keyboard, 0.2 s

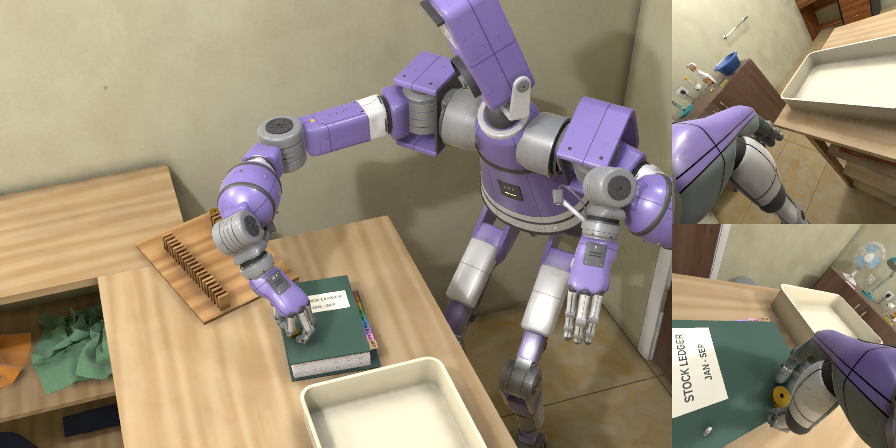R -129 1309 1333, 0 100 0, 78 0 -62, 32, tips 15 23 124, 23 70 125, 7 71 125, -10 40 66. L 371 1173 1218, 0 100 0, 33 0 94, 96, tips 15 12 123, 21 -106 124, 4 -106 125, -13 -107 122. Base. Camera 1378, -2 62 78, 100 4 0

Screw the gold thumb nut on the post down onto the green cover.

R> a1 q18
